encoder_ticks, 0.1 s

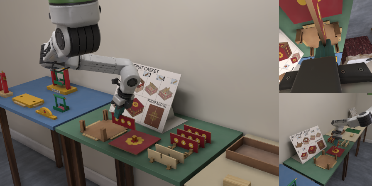R joints -80 71 110 97 -44 -86 58, 686 294 136, -3 45 -89, -100 -7 0, 5. Torso joints 582. Base. Camera -265 -908 810, 63 69 -35, 72 -69 -6
1136,2856,3303,3146,1544,1065,2713,5,582,0,0,2048

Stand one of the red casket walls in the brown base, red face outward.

1078,2878,3311,3116,1535,1122,2783,0,582,0,0,2048
